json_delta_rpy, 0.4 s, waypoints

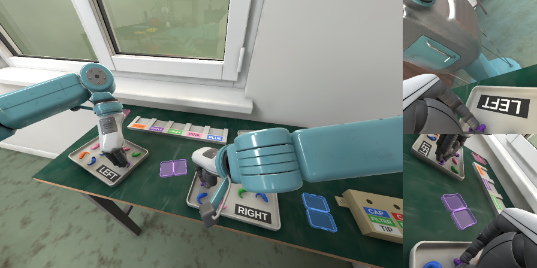R 469 54 21, 0 0 -100, 70 72 0, 0, tips 15 37 124, 16 56 126, 6 44 70. L 475 301 20, 0 0 -100, 80 60 0, 0, tips 15 -37 124, 16 -57 125, 6 -44 72. Base. Camera 283 19 358, 72 17 -67, 23 -97 0

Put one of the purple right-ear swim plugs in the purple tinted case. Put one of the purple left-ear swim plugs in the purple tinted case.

{"right": {"position": {"x": 0.5, "y": 5.4, "z": 23.2}, "rotation": {"roll": 0.0, "pitch": 0.0, "yaw": -1.5}, "thumb": {"thumb_x": 0.8, "thumb_y": 6.3, "thumb_z": -1.8}, "index": {"index_x": 0.8, "index_y": -5.8, "index_z": -1.8}, "middle": {"middle_x": 0.0, "middle_y": 0.0, "middle_z": -4.3}}, "left": {"position": {"x": 1.5, "y": -6.4, "z": 26.3}, "rotation": {"roll": 0.0, "pitch": 0.0, "yaw": 1.7}, "thumb": {"thumb_x": 0.8, "thumb_y": -5.4, "thumb_z": -1.3}, "index": {"index_x": 0.5, "index_y": 4.4, "index_z": -1.0}, "middle": {"middle_x": 0.0, "middle_y": 0.0, "middle_z": -3.8}}}
